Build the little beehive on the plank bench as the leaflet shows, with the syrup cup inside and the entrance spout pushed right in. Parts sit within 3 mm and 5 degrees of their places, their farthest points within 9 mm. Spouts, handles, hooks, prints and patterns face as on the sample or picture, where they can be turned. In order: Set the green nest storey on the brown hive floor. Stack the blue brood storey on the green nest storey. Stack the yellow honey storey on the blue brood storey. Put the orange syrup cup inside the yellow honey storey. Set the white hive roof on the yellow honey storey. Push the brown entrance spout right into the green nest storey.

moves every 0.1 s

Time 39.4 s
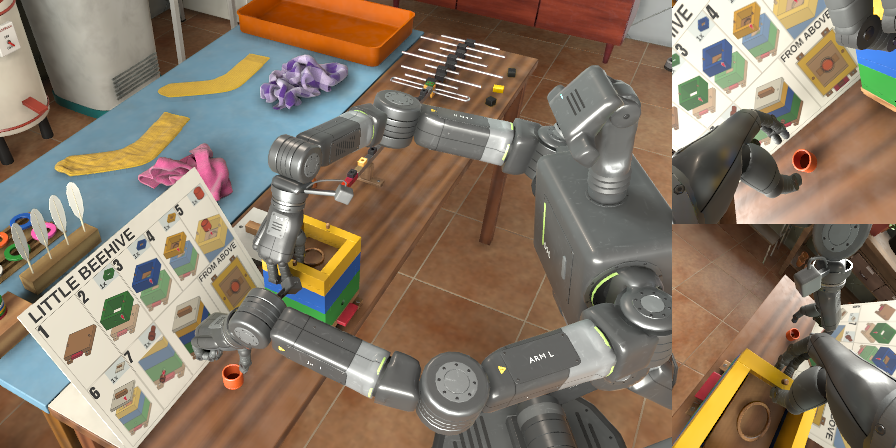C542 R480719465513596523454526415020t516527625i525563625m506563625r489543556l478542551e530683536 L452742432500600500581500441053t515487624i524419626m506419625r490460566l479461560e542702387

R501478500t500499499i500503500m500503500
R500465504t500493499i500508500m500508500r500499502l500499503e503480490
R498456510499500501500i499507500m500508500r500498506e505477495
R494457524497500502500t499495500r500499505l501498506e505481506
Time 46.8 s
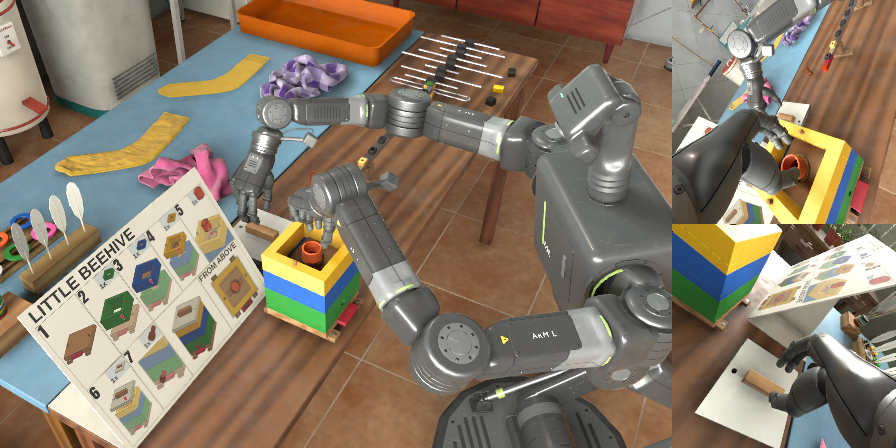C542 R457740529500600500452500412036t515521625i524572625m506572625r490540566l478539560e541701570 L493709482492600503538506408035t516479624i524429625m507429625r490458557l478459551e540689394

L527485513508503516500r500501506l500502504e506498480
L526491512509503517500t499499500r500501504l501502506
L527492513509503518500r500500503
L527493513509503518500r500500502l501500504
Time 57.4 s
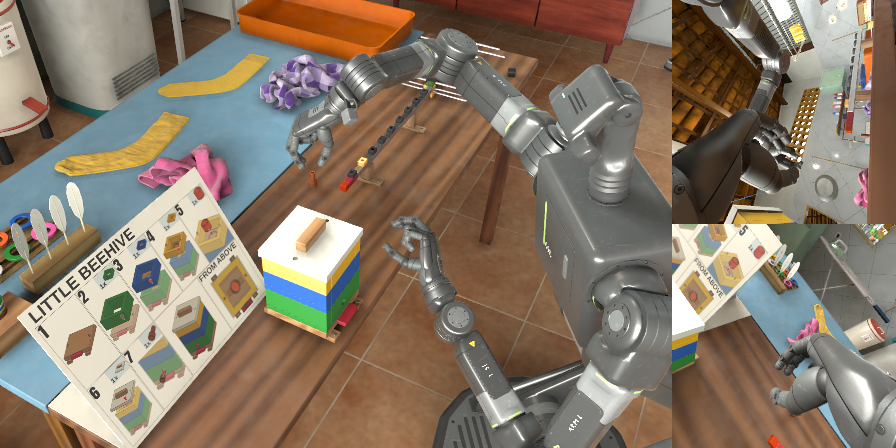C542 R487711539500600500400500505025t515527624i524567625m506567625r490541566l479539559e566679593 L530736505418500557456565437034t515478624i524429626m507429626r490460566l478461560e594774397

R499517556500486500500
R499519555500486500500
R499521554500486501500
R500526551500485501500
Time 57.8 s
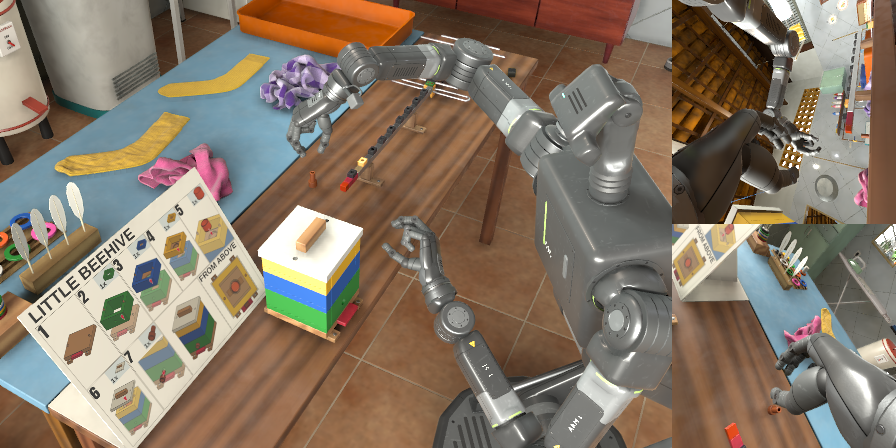C542 R486719561500600500401500486025t515527624i524567625m506567625r490540566l479539559e577688601 L530736505418500557457565437034t515478624i524429626m507429626r490460566l478461560e594774397

R500530548500486501500
R500534540501488500500
R500535529501492500500
R500530517501495500500
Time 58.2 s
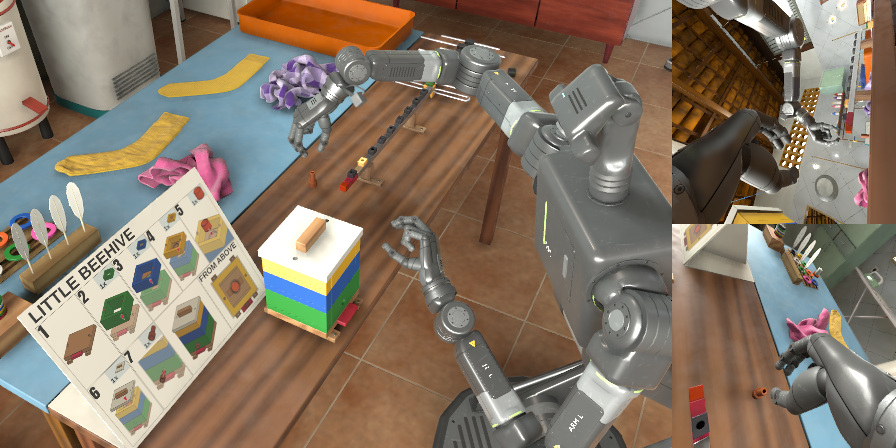C542 R485733578500600500405500470025t515527624i524567625m506567625r490540566l479539559e583694604 L530736506418500557457565437034t515478624i524429626m507429626r490460566l478461560e594774397

R501522507e503501502
R501510501
hold
R501499499
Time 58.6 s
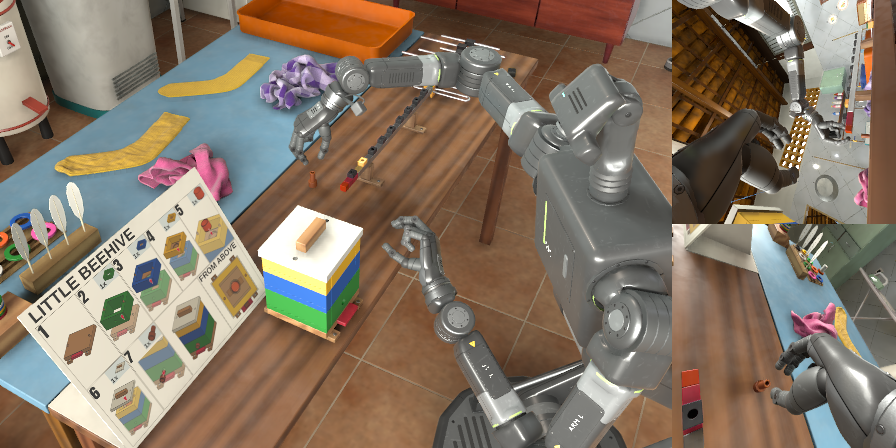C542 R485739580500600500405500468025t515527624i524567625m506567625r490540566l479539559e584694604 L530736505418500557457565437034t515478624i524429626m507429626r490460566l478461560e594774397

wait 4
R501498498
hold
hold
hold
R500504499
R500511499
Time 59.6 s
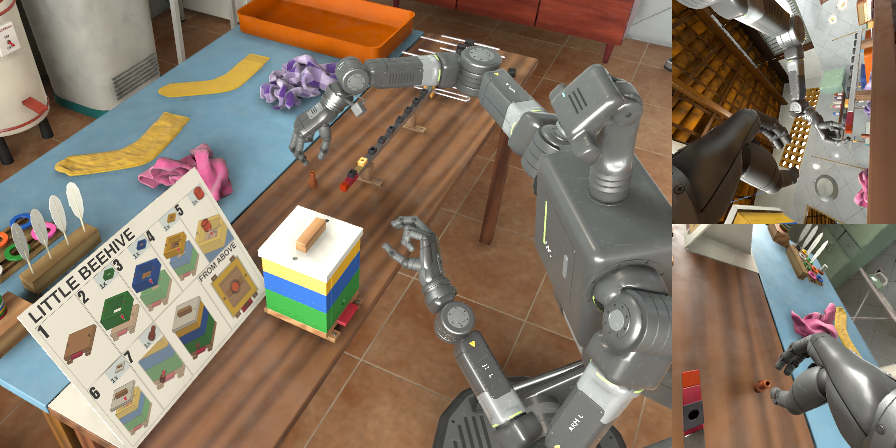C542 R485739580500600500405500468025t515527624i524567625m506567625r490540566l479539559e583694604 L530736505418500557456565437034t515478624i524429626m507429626r490460566l478461560e594774397

R501518499
R502521499t500503500i500497500m500498500
R501520499t500505500i500495500m500495500
R501517499t500505500
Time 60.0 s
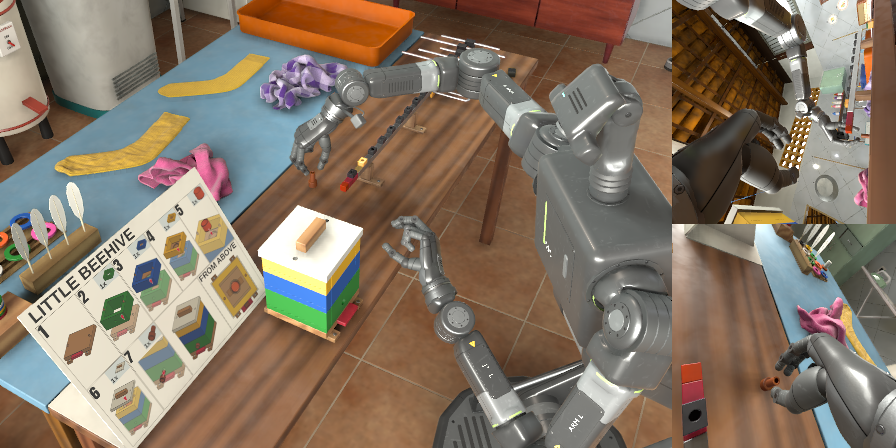C542 R485748580500600500405500468021t515529624i524565625m506565625r490540566l479539559e583696604 L530736505418500557457565437034t515478624i524429626m507429626r490460566l478461560e594774397

R501511499t500505500i500495500m500495500
R501506499t500505500i500495500m500495500
R501502499t500505500i500495500m500495500
Rt500505500i499495500m500495500
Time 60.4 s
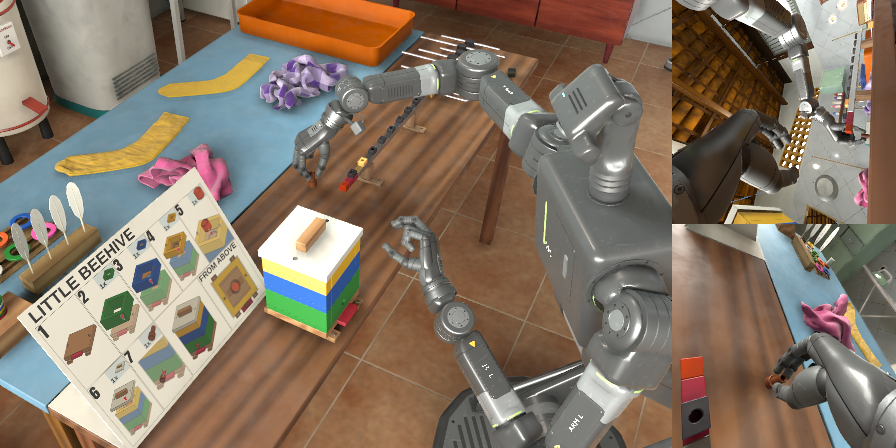C542 R485751580500600500405500468009t515535625i524559625m506559625r490540566l479539559e583696604 L530736505418500557456565437034t515478624i524429626m507429626r490460566l478461560e594774397

Rt500501500i499495500m500499500
Rt500501500i500497500
Rt501507498i499497499m500497499
R501494500t501512496i499496498m500495498r500500497l500500497
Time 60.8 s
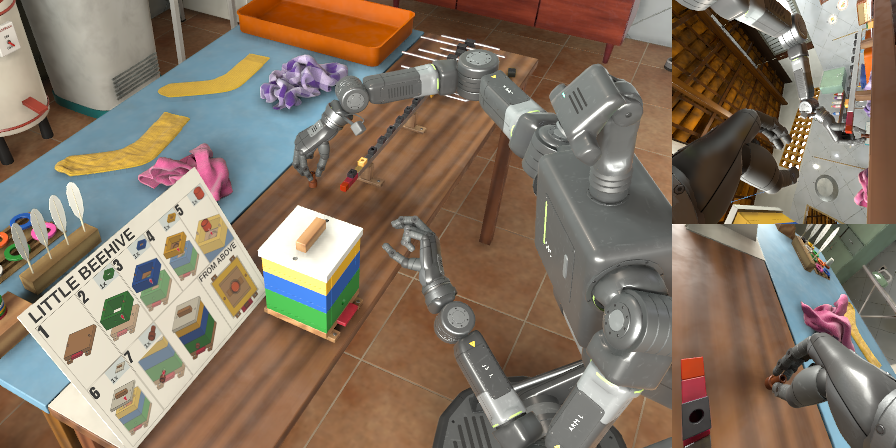C542 R485751580500600500405500468007t515535625i524556626m506558626r490540566l479539559e583696604 L530736505418500557457565437034t515478624i524429626m507429626r490460566l478461560e594774397

R501486499t501512496l501500497
R501474496498500498500t501512496i499494498m500494497r500500497
R503464491496501493500r500500497l501501498
R505461487494501488500t501510497r500500497l501500498
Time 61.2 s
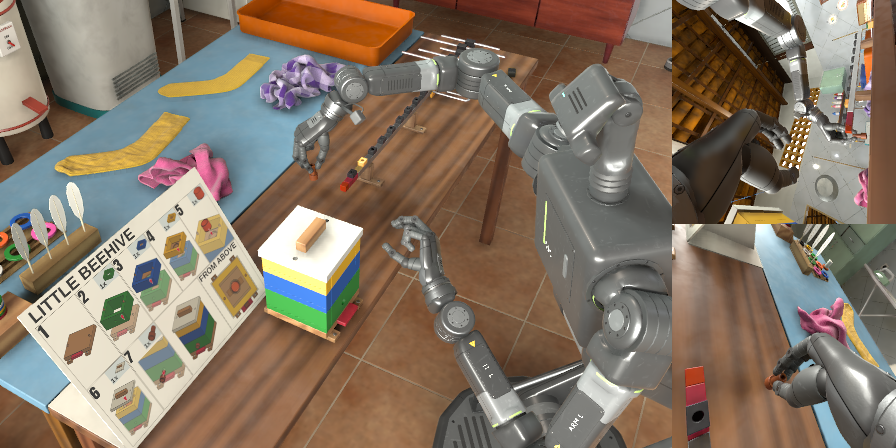C542 R486743579504600498405503469005t515537624i524556626m506558625r490540562l479539556e582695604 L530736506418500557456565437034t515478624i524429626m507429626r490460566l478461560e594774397

R506465482492502485500
R507474479491502483500t501511497r500500497l500500498e479486491
R508479476490503482500
R510482475490502482500
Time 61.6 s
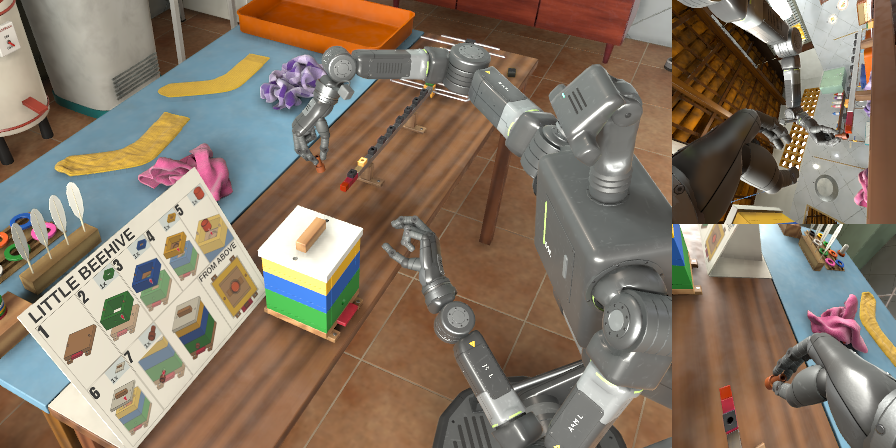C542 R489732571526596485407520470005t515537625i524556626m507557625r491540559l479540553e575690600 L530736505418500557457565437034t515478624i524429626m507429626r490460566l478461560e594774397

R511486473490502482500r500501498l500501498
R512489472491502482500
R512490471491502482500
R512492471491502482500r499501499l500501499
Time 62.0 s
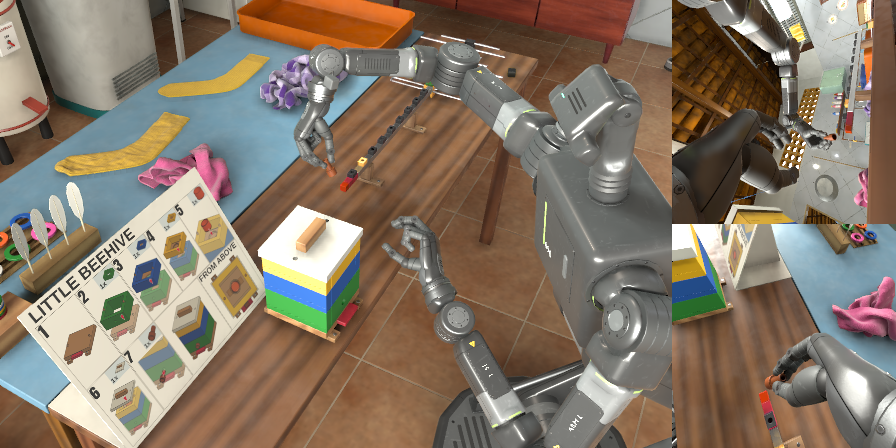C542 R494727559548584472413539469005t515537625i524556626m507557625r491541557l479541552e568688596 L530736505418500557457565437034t515478624i524429626m507429626r490460566l478461560e594774397

R512494471490503482500
R512496471490503482500
R513496470490503482500r500501499
R513497470490502482500e488502492
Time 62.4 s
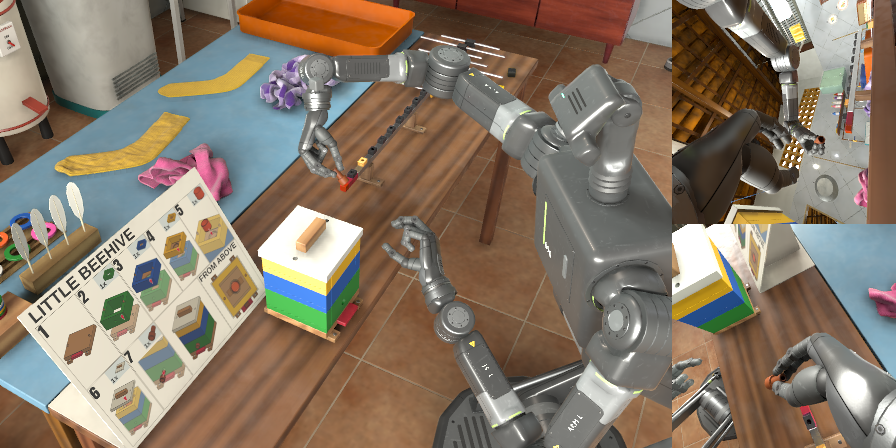C542 R500725547565565460424555466005t515537625i524556626m507557625r490542557l478541551e562688592 L530736505418500557457565437034t515478624i524429626m507429626r490460566l478461560e594774397

R513498469490502482500e491502493
R513500470491502482500e491504493 Le500500501
R514501470491502482500e491507494
R514503470490503482500e494509496
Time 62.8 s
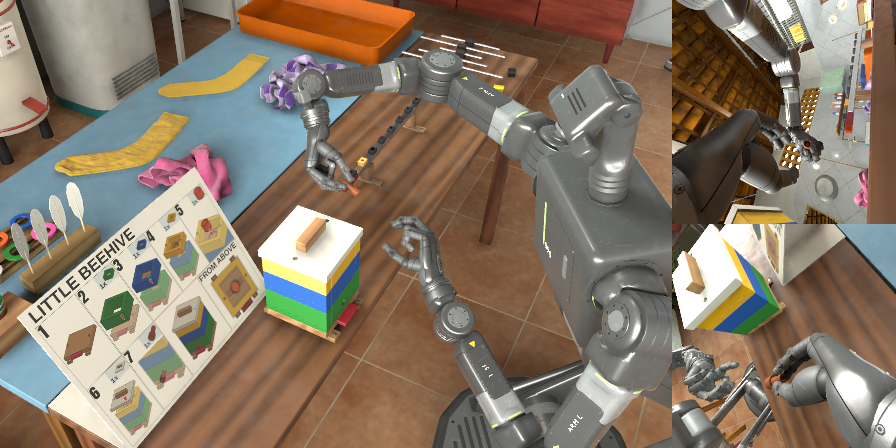C542 R505724535577541451439568459005t515537625i524556626m507557625r490542556l478541551e558690590 L530736505418500557457565437034t515478624i524429626m507429626r490460566l478461560e594774397

R514506469490503482500
R514509471490503483500
R513511472491502484500
R512515476492502486500
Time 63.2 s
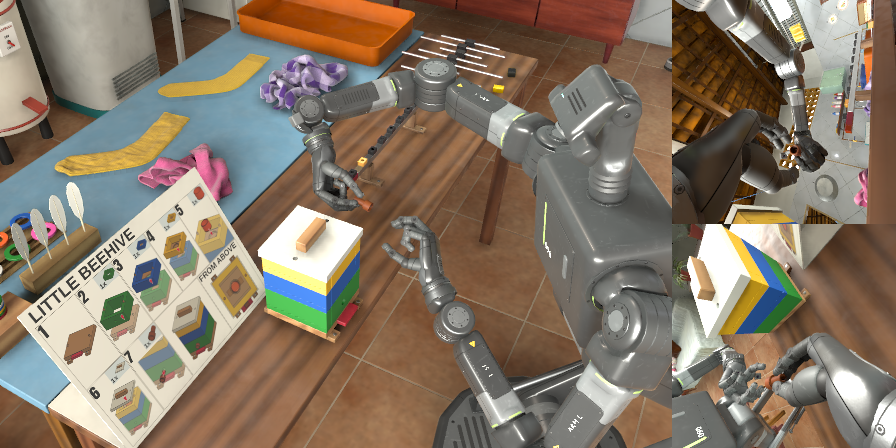C542 R511726523582514445454575452005t515537625i524556626m507557625r490542556l478541551e556695588 L530736505418500557457565437034t515478624i524429626m507429626r490460566l478461560e594774397

R510520479494502488500
R507521486496501492500e497520497
R504518492498501496500e498518498
R502512497e499512499
